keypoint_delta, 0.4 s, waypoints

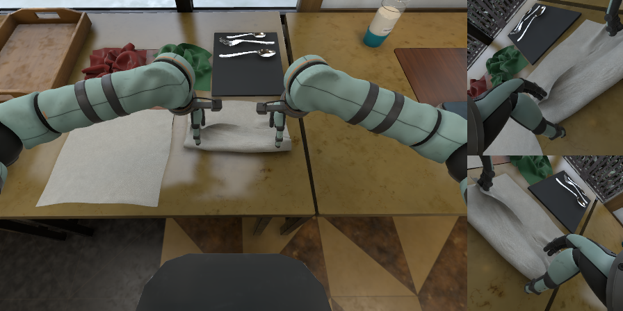R 106 484 315, -6 94 -35, -1 35 94, 67, tips 13 -1 105, 17 79 105, 3 79 105. L -87 487 323, 7 93 -35, 0 -35 -94, 66, tips 13 0 104, 17 -79 105, 4 -79 105. Base. Head 0 52. Camera 543, 0 89 46, 100 0 0

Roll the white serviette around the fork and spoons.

R488490392476550608476468617t500500499i500501500m500500500 L514488384524553604523470622t500500500i500500499m500500500 B500500500
